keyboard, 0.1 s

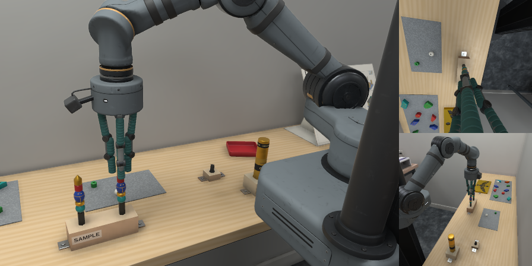R -151 370 651, 0 100 -1, 97 0 -23, 23. Camera 1393, 2 39 92, 100 -6 0

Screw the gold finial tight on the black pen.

> q12
